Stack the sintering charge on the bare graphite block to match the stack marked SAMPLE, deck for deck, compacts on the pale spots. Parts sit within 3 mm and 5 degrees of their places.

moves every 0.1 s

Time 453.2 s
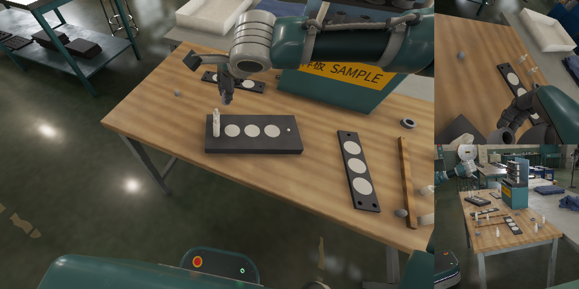C557 R510593345500600501481499598019t516530624i523564625m506565625r490542557l478542551e592531290

R514533477500509500500e509511497
R506538488499507500500
R502533494
R500520497
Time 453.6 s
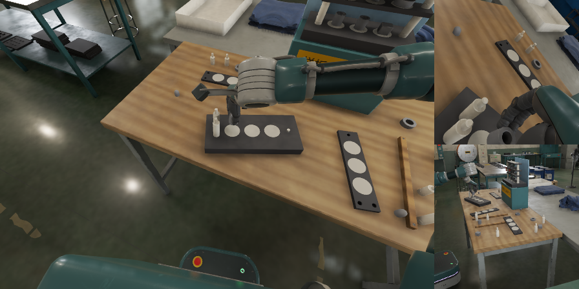C557 R514607339500600500491500600019t516530624i523564625m506565625r490542556l478542551e595537290

R499508498
hold
R498499499500501499500
hold
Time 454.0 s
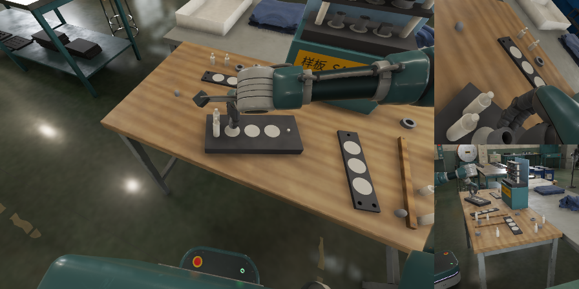C557 R514609339500600500491500600019t516530624i523564625m506565625r490542556l478542551e594538291

R499499500500500500500
R499504500
R498512500
R497516500
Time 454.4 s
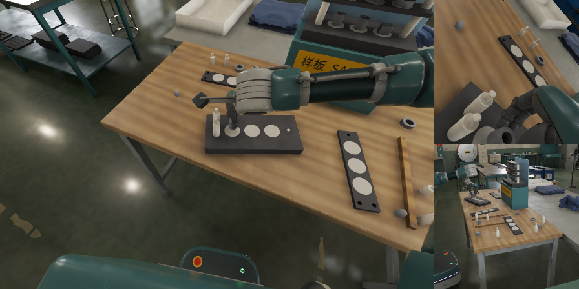C557 R514611339500600500491500600019t516530624i523564625m506565625r490542556l478542551e594540291

R498514499
R499509499t500515495m500491496
Re498500501
hold
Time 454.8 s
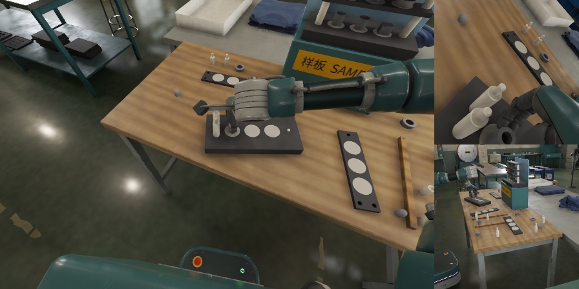C557 R514616339500600500492500600019t516530624i523564625m506565625r490542556l478542551e594542292

hold
hold
R499500499t500508498i500497499m500496498
Rt500500501i500499500m500499500
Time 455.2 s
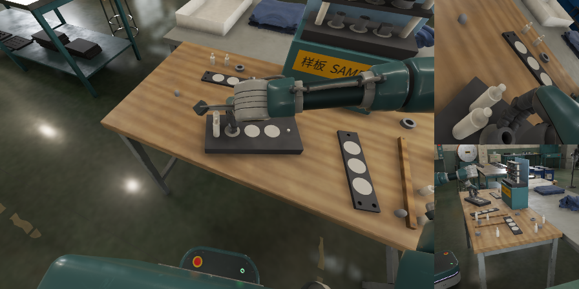C557 R514616339500600500491500600020t515530624i524564625m506565625r490542556l478542551e593542292

Rt500499500i500501500m500501500
Rt500499500i500502500m500502500
R499499499t500499499i500503500m500502500
R499497499t500498500i500503500m500503500
R499489499t500491500i500508500m500508500r500500503l500499501
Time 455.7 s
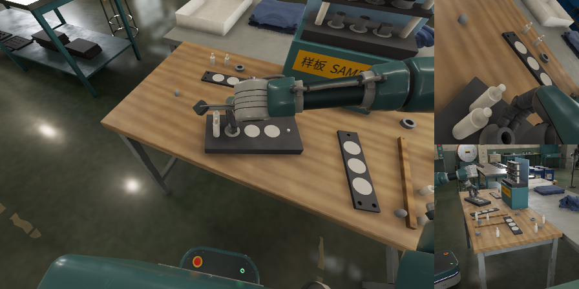C557 R514615339500600500491500600026t515527624i524567625m506568625r490542556l478542551e593542292

R501480498t500491500i500508500r500499504l500498505
R510470493r500497504l500499504
R520464487r500499505
R533468479500499500500r500499505l500500502e533484464
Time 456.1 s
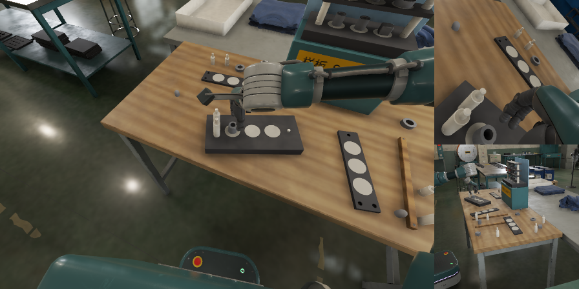C557 R518604336500600500491500600042t515519624i524575625m506575625r490540561l478540555e599536286

R541477474t500499500i500501500r500500504e540490455
R546487471500499500500e542501449
R547493471499498500500r500500501l501500502e541509444
R547498470499498500500r500500501e538515439
